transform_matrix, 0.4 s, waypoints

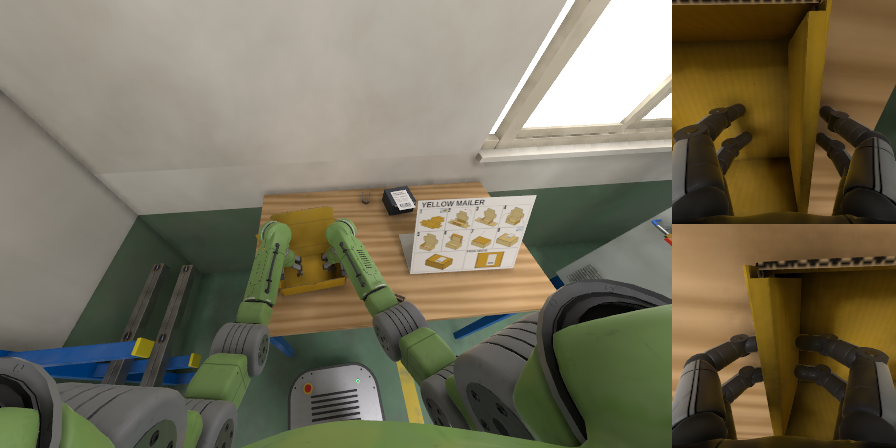R 510 -70 17, 9 1 -100, -6 100 1, 21, tips 19 -18 128, 18 19 128, -18 18 128, -18 -18 128. L 505 141 20, 1 6 -100, -2 100 6, 82, tips 18 47 147, 18 -51 146, -18 -47 146, -18 47 147. Base. Head -7 53. Camera 100 -7 827, 60 -8 -79, -12 -99 0
right matrix: -0.994 -0.063 0.089 0.510 -0.062 0.998 0.011 -0.070 -0.090 0.006 -0.996 0.017; gripper: 0.021; thumb: 0.019 -0.018 0.128; index: 0.018 0.019 0.128; middle: -0.018 0.018 0.128; ring: -0.018 -0.018 0.128
left matrix: -1.000 -0.018 0.007 0.505 -0.018 0.998 0.059 0.141 -0.008 0.059 -0.998 0.020; gripper: 0.082; thumb: 0.018 0.047 0.147; index: 0.018 -0.051 0.146; middle: -0.018 -0.047 0.146; ring: -0.018 0.047 0.147
base: 0.000 0.000 0.000
head: -0.124 0.921

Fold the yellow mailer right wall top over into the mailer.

right matrix: -0.995 -0.065 0.079 0.509 -0.065 0.998 0.001 -0.075 -0.079 -0.004 -0.997 0.009; gripper: 0.001; thumb: 0.019 -0.012 0.125; index: 0.018 0.003 0.121; middle: -0.018 0.000 0.120; ring: -0.018 -0.004 0.121
left matrix: -1.000 -0.016 -0.002 0.500 -0.016 0.994 0.110 0.144 0.000 0.110 -0.994 0.006; gripper: 0.066; index: 0.018 -0.037 0.149; middle: -0.018 -0.053 0.146
